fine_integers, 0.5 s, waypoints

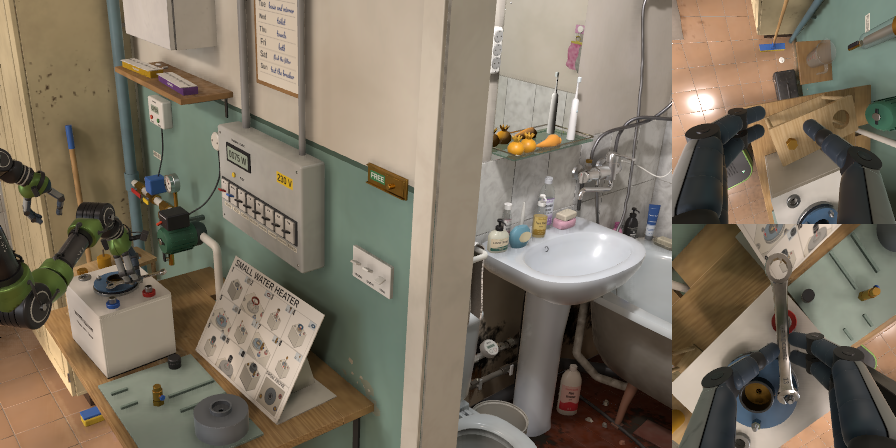R 566 11 255, 22 -18 -96, -72 -69 -3, 9, tips 0 -13 144, 12 13 145, -12 12 145. L 550 440 321, 31 14 -94, 87 -44 22, 42, tips 0 30 146, 12 -28 146, -12 -29 147. Base. Camera -408 -1610 1207, 68 62 -40, 67 -74 1
56571,1051,25545,27832,-11941,4191,854,0,-1327,14358,1151,1266,14524,-1151,1209,14536,54971,44019,32143,25686,16360,5344,4159,0,3003,14559,1151,-2846,14637,-1152,-2885,14658,0,0,0

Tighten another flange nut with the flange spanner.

59416,3167,26326,30649,-6869,4441,0,0,-339,13967,1151,473,14215,-1151,293,14153,55019,43946,32155,25698,16362,5351,4199,0,2988,14502,1152,-2869,14644,-1152,-2904,14665,4,6,4
